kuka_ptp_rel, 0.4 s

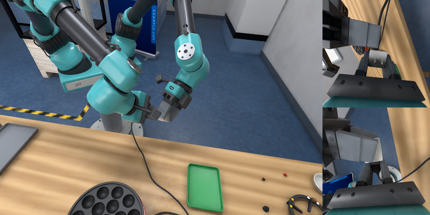R joints -16 50 81 33 47 -44, 677 29 143, 0 70 -71, 60 -57 -56, 22. L joints -9 46 82 35 40 -13, 717 63 157, 21 -68 -70, 1 71 -70, 35. Camera 1034 -163 565, -60 39 -69, 50 86 5

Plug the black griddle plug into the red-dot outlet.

R: PTP_REL {A1 0.20, A2 -0.47, A3 1.43, A4 0.49, A5 -0.71, A6 -0.91}
R: GRIP(14.2)
L: GRIP(26.0)
